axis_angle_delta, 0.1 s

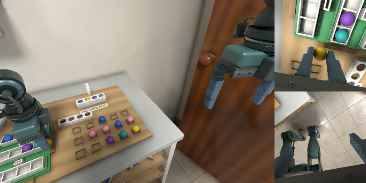R 323 -258 255, 0 0 -100, 0 -100 0, 110. L 394 247 79, 0 -1 -100, 94 35 0, 26. Base. Camera 116 -10 448, 81 -10 -58, -12 -99 0

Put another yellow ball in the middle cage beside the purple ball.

right position: 0.0 0.0 0.0
left position: 0.0 5.1 0.3; rotation: 0.96 0.17 0.22 0.3; gripper: 2.4
base: 0.0 0.0 0.0
